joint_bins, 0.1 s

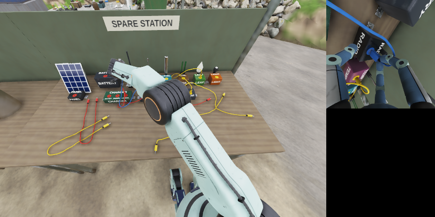R joints -37 49 50 -51 41 65, 695 401 104, 73 1 -69, 69 1 73, 39, tips 0 -67 147, 8 2 146, -8 2 146. Torso joints 141. Base. Head -3 54. Camera 57 206 582, 58 -3 -81, -5 -100 0

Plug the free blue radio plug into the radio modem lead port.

128 129 130 125 126 131 86 128 128 128 128 128 128 128 128 128 128 128 128 128 128 128
